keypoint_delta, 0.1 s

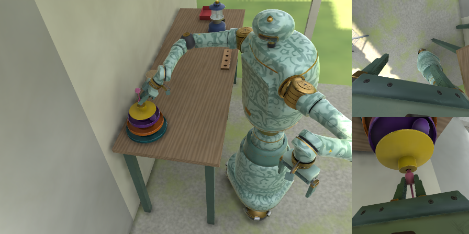R -290 1031 1155, -70 71 -13, 20 1 -98, 20. L 328 928 556, 0 100 0, -56 0 83, 110. Base. Camera 1246, -7 71 70, 100 10 0

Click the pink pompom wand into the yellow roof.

R500510500503499480495499519 L500500500 B500500500
